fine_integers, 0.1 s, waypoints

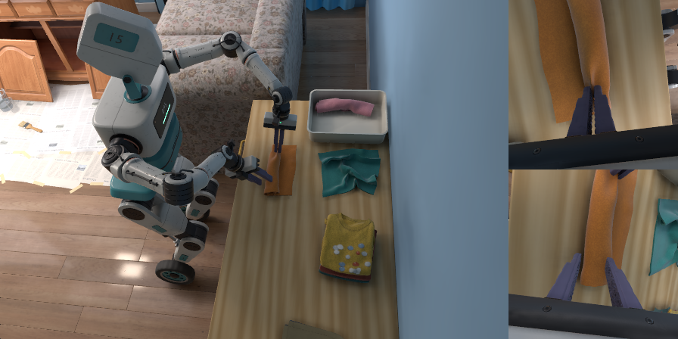R 496 -75 48, 48 22 -85, 87 1 49, 42. L 529 98 33, -11 -23 -97, -99 0 11, 5. Base. Camera 768 -1082 1493, -18 58 -79, 98 14 -11
49576,-7507,4815,19368,20709,7518,4226,52940,9796,3323,20653,-20330,1185,533,0,0,0

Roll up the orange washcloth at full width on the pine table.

49882,-7553,3181,19268,20748,7536,4226,52960,9918,3065,20635,-20262,1115,474,39,-1,-1
